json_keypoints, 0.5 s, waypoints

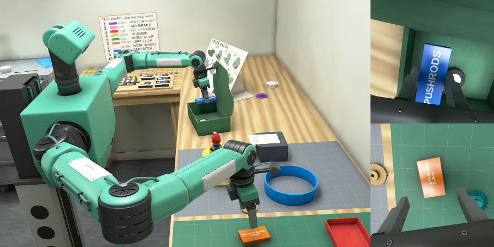R 596 -288 94, 13 2 -99, 19 -98 0, 76. L 513 571 107, 14 3 -99, 20 -98 0, 39. Base. Camera 472 -1121 809, -4 90 -44, 100 1 -7
{"right": {"points": [580.9, -291.1, 213.3, 587.0, -241.0, 94.2, 605.7, -335.6, 94.4]}, "left": {"points": [496.3, 567.5, 226.3, 519.0, 542.1, 107.5, 507.0, 599.8, 107.5]}, "base": [0.0, 0.0, 0.000]}

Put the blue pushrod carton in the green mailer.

{"right": {"points": [581.0, -291.2, 213.2, 587.1, -240.9, 94.2, 605.8, -335.6, 94.3]}, "left": {"points": [496.7, 567.7, 144.0, 519.0, 544.6, 25.3, 508.0, 597.5, 25.2]}}
